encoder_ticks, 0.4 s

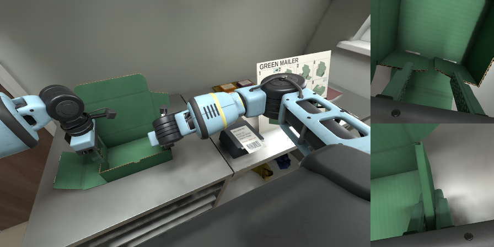R joints 103 28 -103 110 45 -78 91, 522 -92 936, 57 -3 -82, 1 -100 5, 10. L joints 109 30 -95 93 91 -85 -26, 507 135 980, 0 0 -100, -100 -2 0, 59. Torso joints 471. Base. Head -22 45. Camera 143 -31 1393, 66 -27 -71, -38 -93 0
3217,2362,881,3305,2555,1155,3078,10,3287,2393,963,3108,3080,1081,1748,59,471,0,0,2048,1797,2561

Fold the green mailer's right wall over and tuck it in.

3227,2363,879,3303,2564,1153,3074,4,3278,2392,956,3106,3073,1089,1748,60,470,0,0,2048,1796,2561
